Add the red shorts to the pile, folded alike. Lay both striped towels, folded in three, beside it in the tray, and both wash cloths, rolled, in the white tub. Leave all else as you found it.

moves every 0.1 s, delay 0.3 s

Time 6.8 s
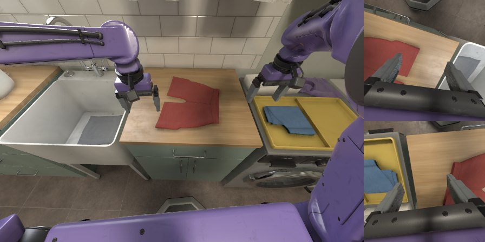C554 R575586341500600500400500491094e541505268 L464586328500600500400500492094e410513267 E496554

hold
E491497
E467491
E433482
E400473
E375466
E366464
E372466
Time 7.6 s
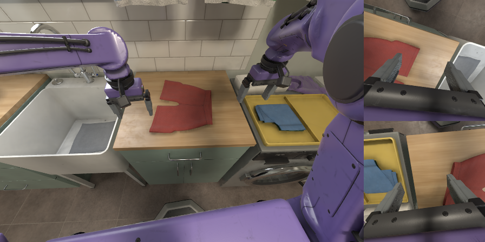C551 R557586350500600500403500476094e535506273 L450587321500600500403500476094e405514252 E487551

E394472
E429481
hold
hold
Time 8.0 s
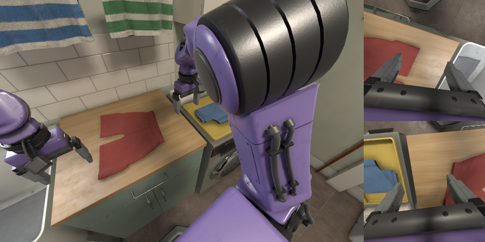C543 R487589361500600500429500429094e508509284 L411590281500600500429500430094e408517199 E456543

hold
hold
hold
hold
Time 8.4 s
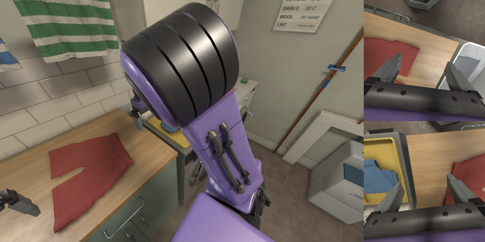C540 R463590356500600500443500418094e498510284 L403591263500600500443500418094e415518182 E445540

hold
E508500
E526500
E553500
E582500
E610500
E635500
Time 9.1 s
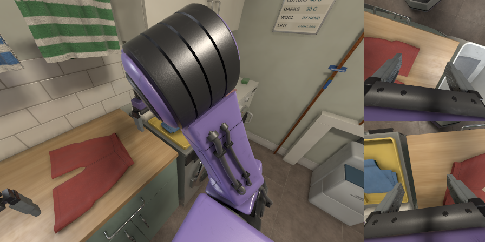C540 R470590358500600500439500421094e501510284 L405591268500600500439500421094e413518186 E448540

E654500
E668500
E674500
E674500
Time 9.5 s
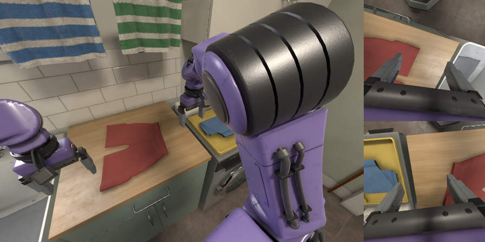C540 R541590354500600500407500464094e529510275 L439591311500600500407500464094e403518237 E479540

E667500
E654500
E634500
E609500
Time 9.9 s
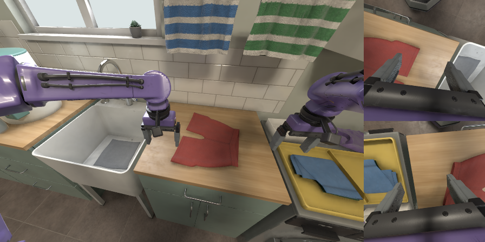C540 R614590294500600500406500535094e552510243 L509591330500600500406500535094e433518299 E521540

E580500
E549500
hold
hold
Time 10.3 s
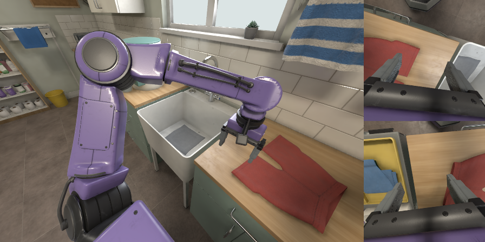C540 R631590230500600500435500576094e553510215 L557591313500600500436500576094e476518322 E550540

hold
hold
hold
hold
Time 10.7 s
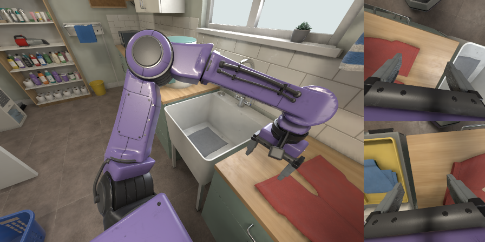C540 R631590219500600500442500581094e551510211 L564591308500600500442500582094e484518324 E555540

E499499
E486494
E460482
E425467
E392452
E367441
E354435
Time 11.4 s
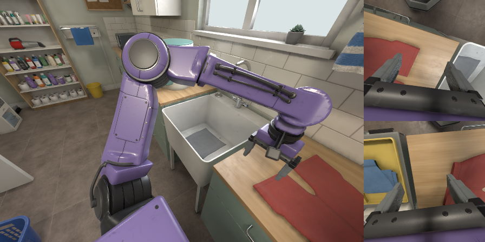C538 R631591229500600500435500576094e553511215 L558592312500600500436500577094e476519322 E550538

E354435
E367441
E392452
E427468
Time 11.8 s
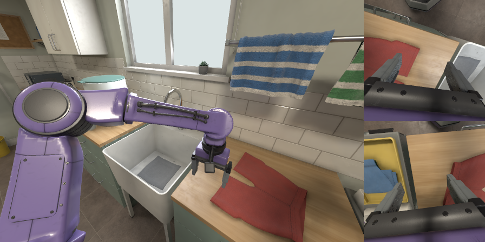C524 R612597295500600500405500532094e552516242 L506597328500600500405500532094e431524294 E519524

hold
hold
hold
hold
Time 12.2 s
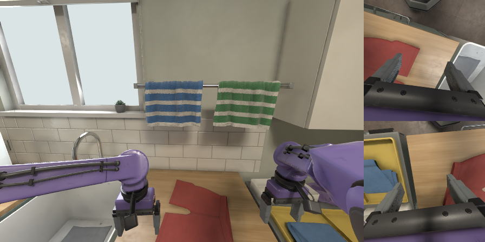C513 R569602337500600500401500487094e539521263 L460602320500600500401500487094e408529256 E493513

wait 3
E497510
E487536
E475569
E465597
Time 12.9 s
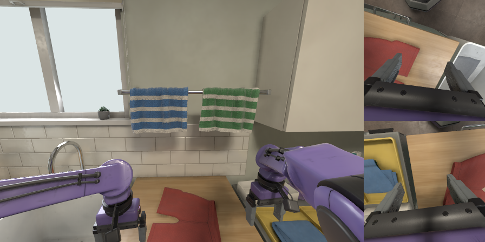C512 R567602339500600500401500485094e538521264 L458602319500600500401500485094e407529255 E492512

E461608
E465598
E475568
hold
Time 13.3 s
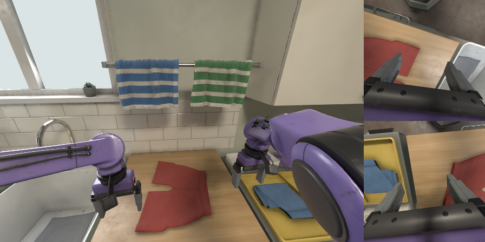C528 R556595346500600500403500475094e534514269 L449596316500600500403500476094e405522247 E486528

hold
hold
hold
hold
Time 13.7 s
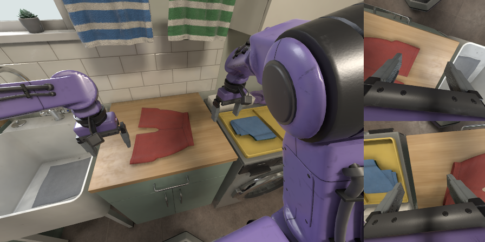C545 R543589354500600500406500465094e530508275 L440589313500600500406500466094e403516240 E480545

hold
E501500
E514505
E538514
E562524
E571528
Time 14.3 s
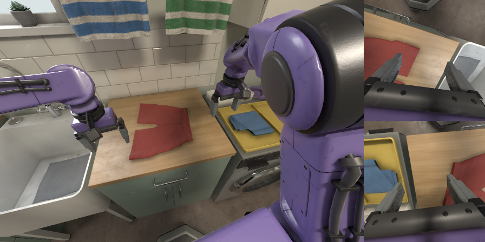C545 R544589354500600500406500466094e530508275 L441589314500600500406500466094e403516241 E481545

E557522
hold
hold
hold
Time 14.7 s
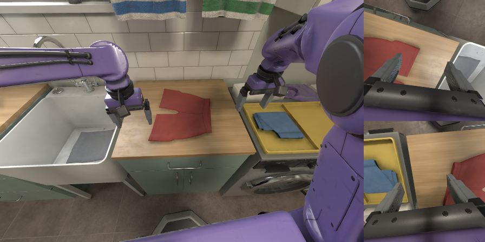C551 R576586339500600500400500493094e541506267 L466587328500600500400500493094e410514268 E496551

hold
hold
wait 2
B506500493
B519500480
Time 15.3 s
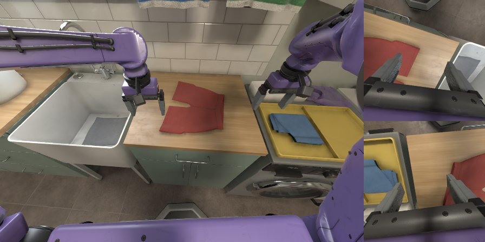C552 R579586337500600500400500496094e542506266 L469587329500600500400500496094e411514271 E498552

R501501501 B533499465
L502502506 B538499460
B531499467
B516500484
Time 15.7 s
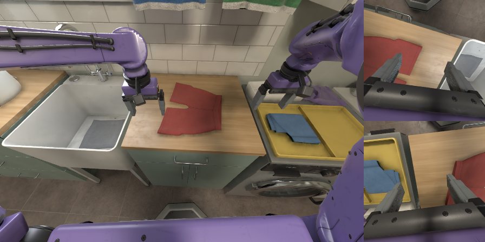C552 R579586337500600500400500496094e543506268 L469586330500600501400500496094e412514273 E498552

R499496494 L499497493
hold
hold
hold
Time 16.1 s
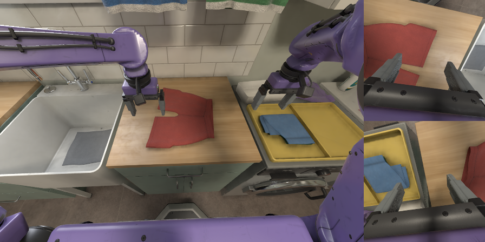C552 R579587336500600499400500496094e542505263 L469587329500600499400500496094e411513268 E498552

L501503506
hold
hold
hold
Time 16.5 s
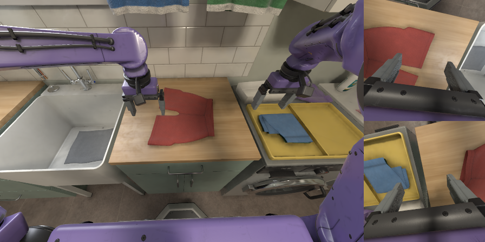C552 R579587337500600500400500496094e542506265 L469587329500600500400500496094e411513270 E498552

hold
hold
hold
R500500500
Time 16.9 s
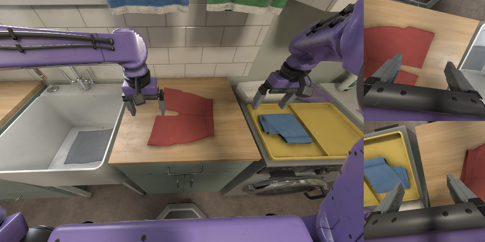C552 R579586337500600500400500496094e543506266 L469587330500600500400500496094e411514271 E498552

R499500499
R496502499500497500500 L500502498500504500500
R492505499500493500493e504498497 L500505499500508500493
R487509500500488500500 L499509499500514500500
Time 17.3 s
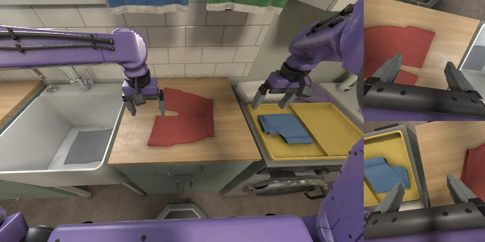C552 R579586337500600500400500496094e542506266 L469587329500600500400500496094e411514271 E498552

R483511499500484500495 L499511498500518500496
R479513499500482500500e505497495 L499513496500521500500
R478513498500481500496e509495494 L499514496500522500495
R478514499500481500500 L499514496500522500500
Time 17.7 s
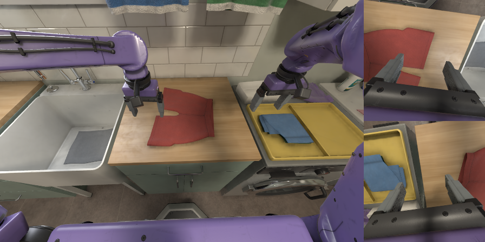C552 R575589337500600500402500482083e543505265 L468589329500600500401500512083e409515272 E498552

R478514499500480500495 L499514497500522500496
R478514499500480500500 L499514497500522500500
R478514499500480500496 L499514497500522500496e490514508
R478513499500481501500 L499514497500522500500e490514508
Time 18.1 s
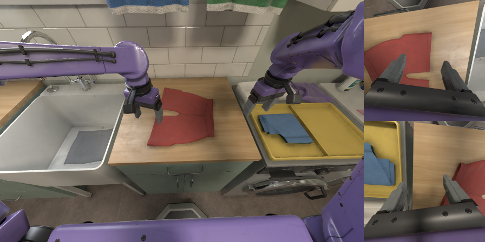C552 R568594336501600500408500461074e545504263 L468594328500600500407500537074e406518274 E498552

R478514498500481501495 L499514497500522500495e490514508
R478514499500481501500 L499514497500522500500e491513507
R478514499500481500496 L499514496500522500496e492512507
R478514499500481500500e505499503 L499514496500522500500e492512507
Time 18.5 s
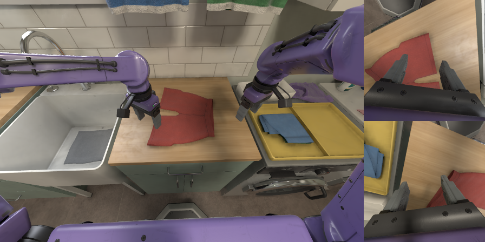C552 R560599336500600500419500441065e545504263 L468599327500600500419500559065e403523277 E498552

R478514498500480500495e511498503 L499513497500522500495e492512506
R478514498501480500500e511499504 L499514497500522500500e493513506
R479514499501480500496 L499514497500522500496e493513506
R478514499500481500500 L499514497500522500500e493513506
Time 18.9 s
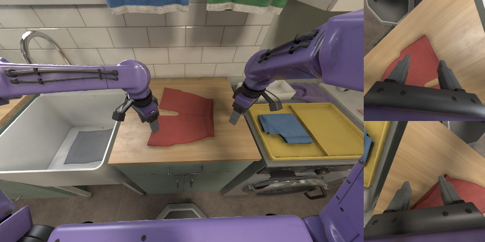C552 R554603336500600499432500427056e546504264 L468603326500600500435500576056e401527279 E498552

R478514499500481500496 L499514496500522500495e494513506
R477514499500481501500 L499514496500522500500e494512505
R478514499500481501495 L499514497500522500496e494513505
R478514499500481501500 L499514496500522500500e494513505
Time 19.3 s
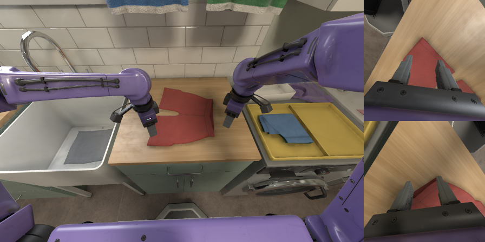C552 R546608335501600500453500412048e548505266 L467608324500600500459500591047e399531281 E498552

R479514498500481500496 L499514497500522500495e494513505
R478513499500481500500 L499514497500522500500e494513505
R479513499500481500497 L499513497500521500500e495513505
R481512499500483500500 L499511497500519500500
